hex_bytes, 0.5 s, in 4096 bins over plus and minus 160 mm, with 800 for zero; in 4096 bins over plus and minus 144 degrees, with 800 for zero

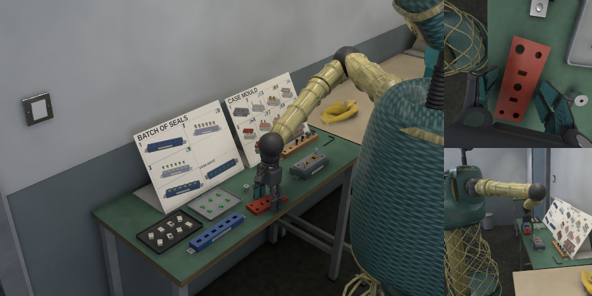R 168 1037 1408, 0 100 0, -59 0 81, 80. Base. Camera 1058, 0 50 86, 100 0 0

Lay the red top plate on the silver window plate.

7FC802808800800800924800800800
